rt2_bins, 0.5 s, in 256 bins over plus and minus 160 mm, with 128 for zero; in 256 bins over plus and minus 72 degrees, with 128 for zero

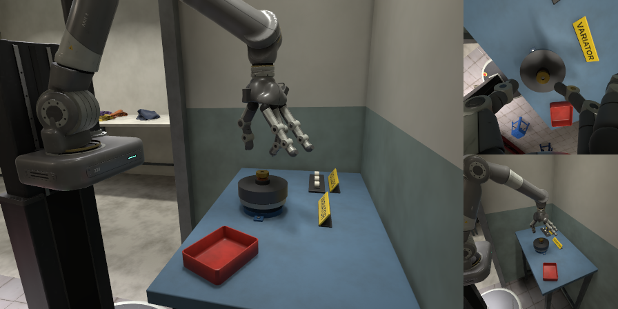R 539 188 180, -1 0 -100, 91 -42 0, 66, tips 0 -54 176, 30 123 159, 0 36 178, -30 122 159. Base. Camera 781 -529 361, -41 87 -26, 91 41 -4

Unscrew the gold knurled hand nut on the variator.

0 130 119 106 128 128 75 186 128 140 127 128 128 128 128 121 126 128 128 128 128 128 128
